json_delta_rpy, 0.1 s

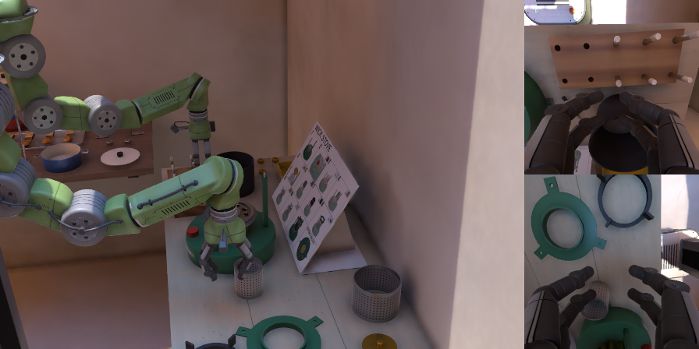R 541 -222 159, 0 0 -100, -99 13 0, 46, tips 18 -31 147, 18 31 147, -18 31 146, -18 -31 146. L 529 404 130, 1 0 -100, 3 100 0, 21, tips 18 18 146, 18 -18 147, -18 -18 146, -18 18 146. Base. Camera 458 -1354 1034, 13 87 -48, 99 -16 -2

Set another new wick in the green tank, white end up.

{"left": {"position": {"x": -1.3, "y": 2.7, "z": -7.4}}}
